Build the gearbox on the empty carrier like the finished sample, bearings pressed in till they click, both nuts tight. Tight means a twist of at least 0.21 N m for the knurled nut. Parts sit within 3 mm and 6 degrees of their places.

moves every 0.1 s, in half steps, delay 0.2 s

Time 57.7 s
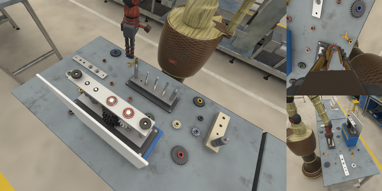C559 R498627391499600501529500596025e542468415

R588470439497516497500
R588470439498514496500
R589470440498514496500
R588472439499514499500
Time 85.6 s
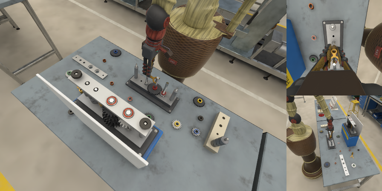C559 R521633363500600501557499582020e553470399

R502548504
R502532504
R502520504
R500514503
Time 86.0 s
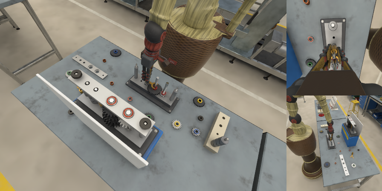C559 R520645363500600501557499582020e546478392

R500514503
R500508503
hold
hold
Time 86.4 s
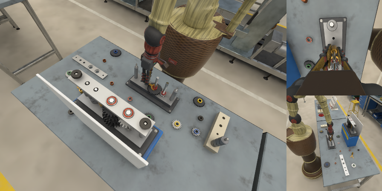C559 R520649363500600500557500582020e544481390

R500496503
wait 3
R500498503500500500515
R500498503500500500512
hold
hold
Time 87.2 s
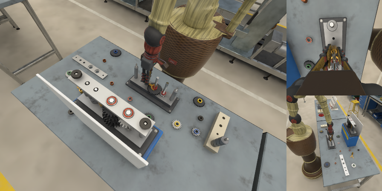C559 R520649363500600501557500582019e544481390

hold
hold
R501496501
hold
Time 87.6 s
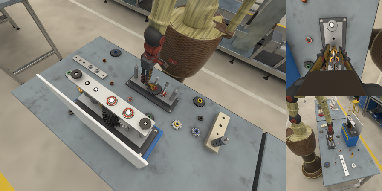C559 R520649363500600501557500582032e544482390

hold
hold
R500472503
R500444503
R500414503
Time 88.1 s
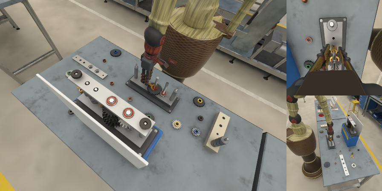C559 R521649363500600501557499582032e544481390

R504398501500500500512
R512398489
R527412473
R548442449
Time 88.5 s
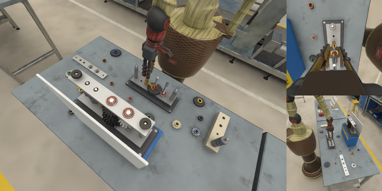C559 R521630363499600500557501582032e552470398

R564472429
R575494420
R578502420
R578504422
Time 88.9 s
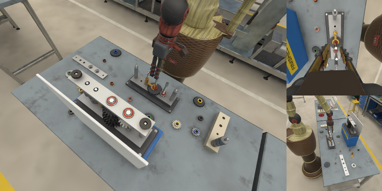C559 R532620351499600501557500582043e563464401

R580506424
R580506424
R578508425
R577508421
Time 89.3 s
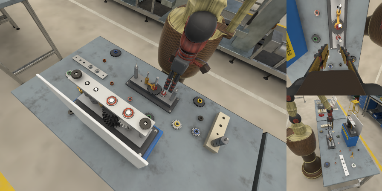C559 R549622334499600501557500582044e569466391

R577508421
R578510422
R577512424
R576524425
